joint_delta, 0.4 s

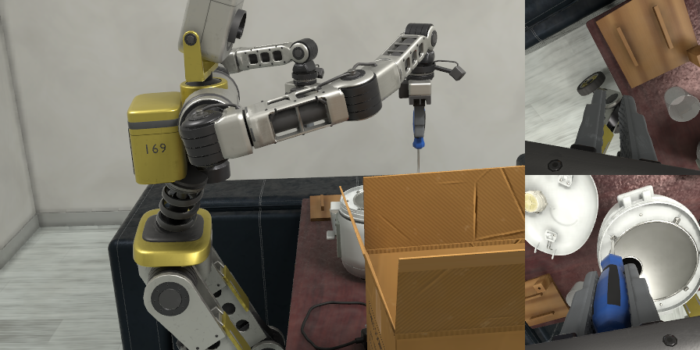R joints 101 0 -83 55 -84 101 -112, 515 23 321, 0 2 -100, -20 -98 -2, 24. L joints 96 96 -87 127 96 -99 74, 291 391 243, -1 0 -100, 69 -73 0, 15. Torso joints 395. Base. Camera 128 -1618 817, 1 94 -33, 100 -4 -7

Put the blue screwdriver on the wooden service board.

R496499508491497505215476 B500500500
